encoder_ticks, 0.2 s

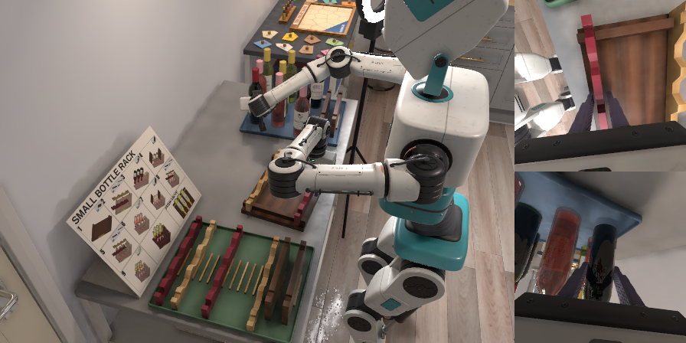R joints 89 8 -124 51 -126 88 -61, 680 -321 122, 37 -80 -48, 91 42 -1, 57. L joints 84 17 -100 109 81 -80 2, 350 15 45, 0 0 -100, 100 -3 0, 30. Torso joints 365. Base. Camera 132 1050 1060, 28 -69 -67, -93 -36 -1
3062,2137,633,2626,612,3051,1354,57,3008,2239,906,3293,2969,1135,2070,30,365,0,0,2048

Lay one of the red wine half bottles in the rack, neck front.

3087,2147,644,2667,615,3070,1381,47,3020,2242,918,3301,2984,1123,2072,30,366,0,0,2048
